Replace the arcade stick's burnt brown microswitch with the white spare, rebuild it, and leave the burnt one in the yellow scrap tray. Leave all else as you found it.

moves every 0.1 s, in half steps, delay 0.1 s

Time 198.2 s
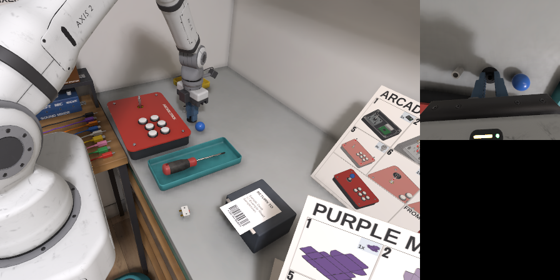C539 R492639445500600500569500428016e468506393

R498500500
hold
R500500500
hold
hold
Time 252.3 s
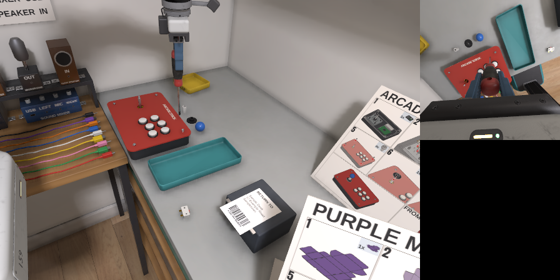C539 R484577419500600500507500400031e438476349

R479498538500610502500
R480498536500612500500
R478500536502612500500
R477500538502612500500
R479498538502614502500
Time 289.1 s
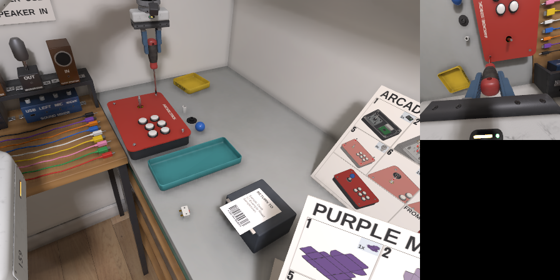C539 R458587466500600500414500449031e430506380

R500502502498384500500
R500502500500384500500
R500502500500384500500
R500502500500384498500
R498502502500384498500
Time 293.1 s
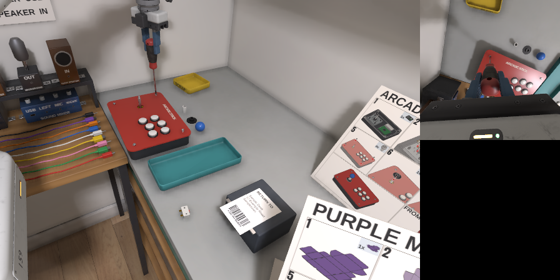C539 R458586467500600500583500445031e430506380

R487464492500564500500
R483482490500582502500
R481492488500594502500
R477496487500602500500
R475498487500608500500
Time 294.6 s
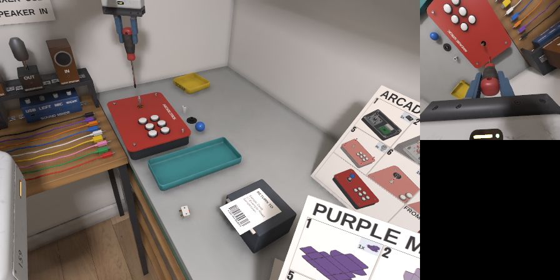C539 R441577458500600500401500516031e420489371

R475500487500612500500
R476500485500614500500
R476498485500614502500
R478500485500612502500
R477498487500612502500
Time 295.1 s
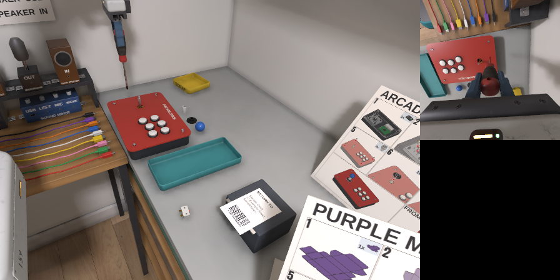C539 R435577454500600500465500594031e417485368

R475498487500614500500
R476500485500614500500
R475498487500614502500
R475498487500614502500
R477500487500610500500
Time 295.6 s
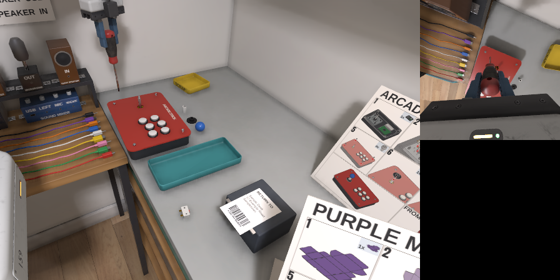C539 R429577450500600500565500576031e414482365

R481500488500594500500
R485498490500572500500
R493498495500542500500
hold
hold
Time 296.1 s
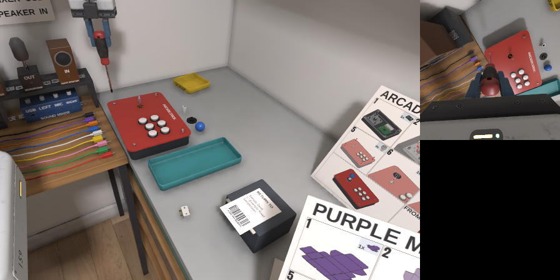C539 R424577448500600500599500511031e412480363

hold
R498516500
R498532502
R500544502
R500546502
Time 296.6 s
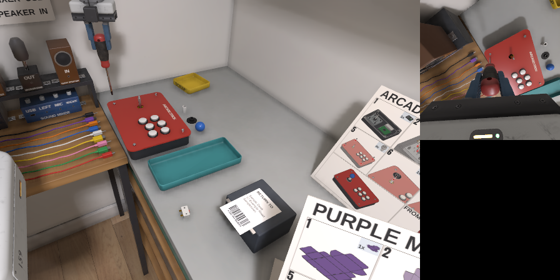C539 R424580448500600500599500511031e412481364

R500534500
R500518500
R500508500
R500506498500494500500
R500506500500452500500
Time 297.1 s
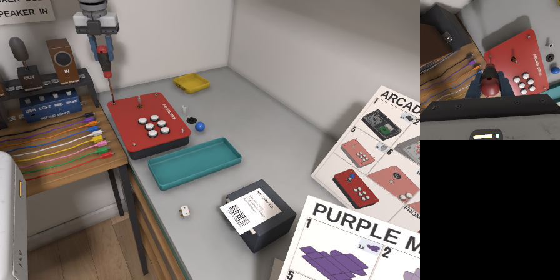C539 R424588448500600500599500511031e412484367

R500506500500406500500
R500506500498384500500
R500504498500380500500
R500504498500380498500
R500504498500380498500
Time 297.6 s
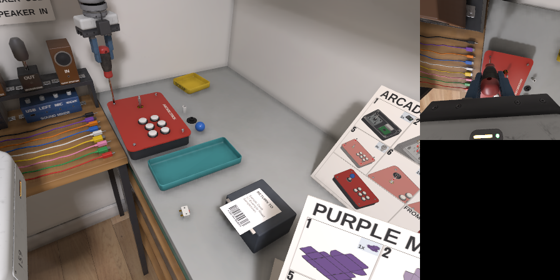C539 R424588448500600500562500578031e413484367

R500504500498380498500
R502504500500380500500
R502504500500380500500
R500504500500380498500
R500504500500380498500
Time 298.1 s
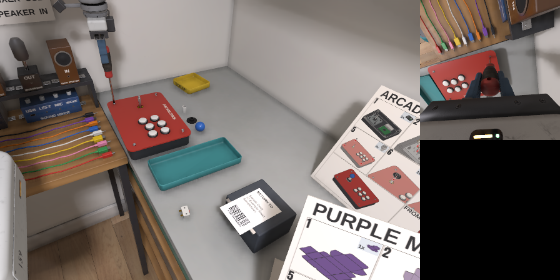C539 R424588448500600500457500590031e413484367

R500504500500380498500
R500504500500380500500
R500504502500380500500
R500504502500380500500
R500504500500380500500
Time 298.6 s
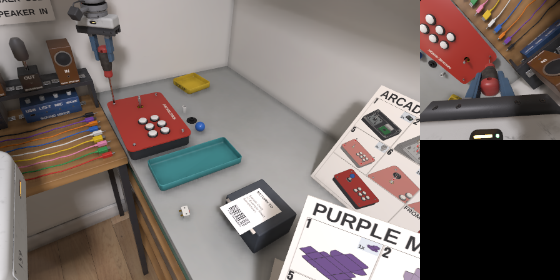C539 R424588448500600500400500502031e413484367

R500504500500380500500
R498504500500380500500
R498504502500380498500
R498504500500380500500
R500504500500380500500
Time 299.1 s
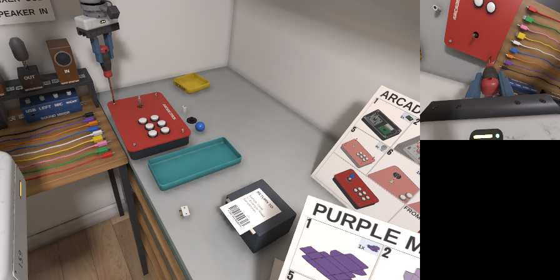C539 R424588448500600500454500411031e413484367

R500504500500380500500
R498504500500380500500
R498504500500380500500
R498504500500380500500
R498504500500388500500
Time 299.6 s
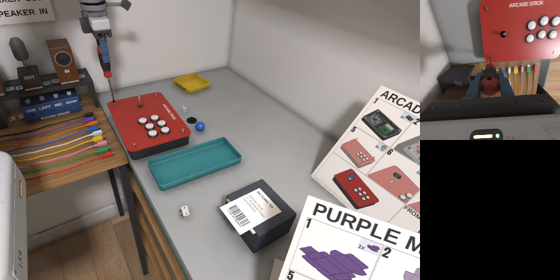C539 R424588448500600500550500413031e413484367

R498504500500428500500
hold
hold
hold
R500496500
R500488500500508500500
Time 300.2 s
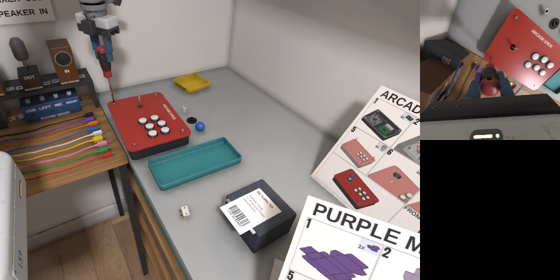C539 R424588448500600500592500461031e413484367

R500488500500548500500
R500494500500590500500
R500498500500612502500
R500498500500616502500
R502498498500616500500
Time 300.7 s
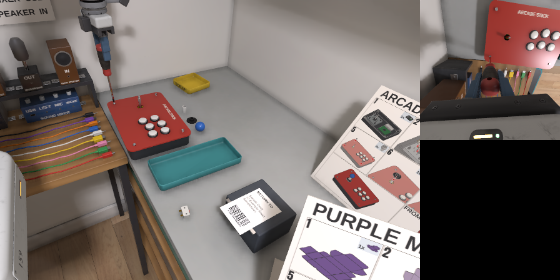C539 R424586448500600500557500418031e413483367

R502498498500614500500
R500500500500614502500
R500500500500616502500
R500500498500616500500
R500498498500616500500
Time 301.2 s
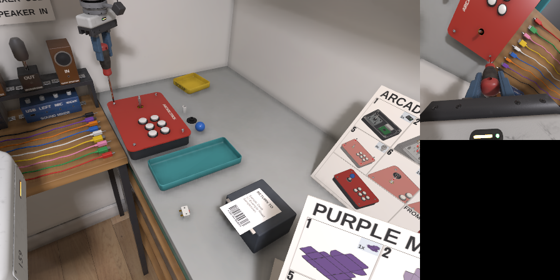C539 R424586448500600500455500411031e413483367

R500498498500616502500
R500498498500616502500
R500500498500616502500
R498500500500616502500
R498500500500616502500
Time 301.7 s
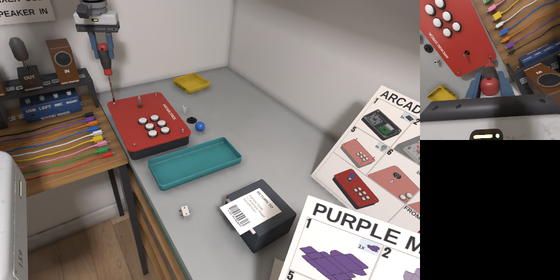C539 R425586448500600500400500498031e413483366

R498498500500616502500
R498498500500616500500
R500498500500616500500
R500500500500616502500
R500500500500616502500
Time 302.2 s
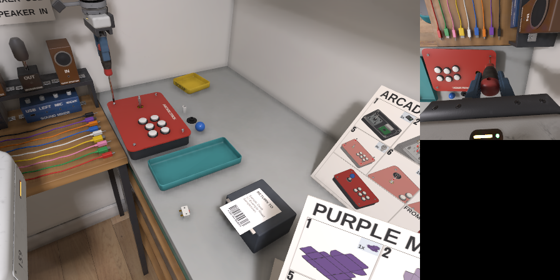C539 R424586448500600500442500582031e412483366

R498500500500616502500
R498500500500608500500
R500506500500568500500
R500512500500516500500
R500508500500456500500
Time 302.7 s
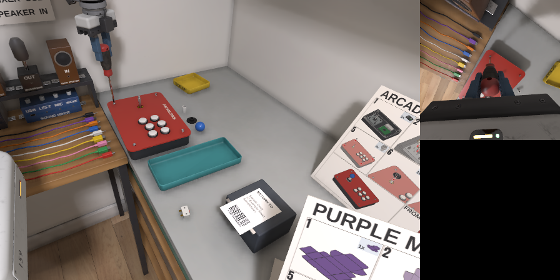C539 R424587448500600500542500591031e413483367

R498502500500410498500
R500502498500388498500
R500502498500384500500
R502502500500384500500
R500502500500384500500
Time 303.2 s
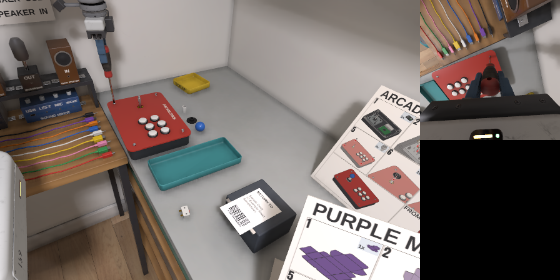C539 R424588448500600500468500595031e412483367

R500502500500384498500
R500502500500384500500
R500502500500384500500
R500502500500384500500
R500502502500384498500
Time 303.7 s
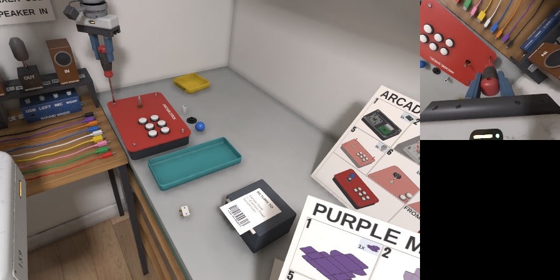C539 R424588448500600500401500516031e413483367

R500502502500384498500
R500502502500384500500
R500502500500384500500
R500502500500384500500
R498502500500384498500
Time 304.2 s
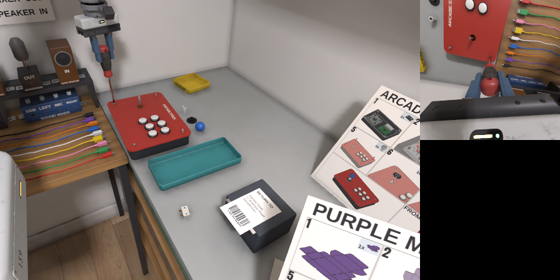C539 R425588448500600500440500420031e413484367

R498502502500384498500
R500502502500384500500
R500502502500384500500
R498502500500384500500
R498502500500384498500
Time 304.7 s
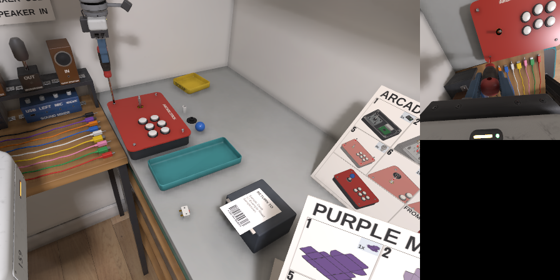C539 R424588448500600500542500409031e413484367

R498502500500392500500
R500502500500432500500
hold
R500502500500496500500
hold
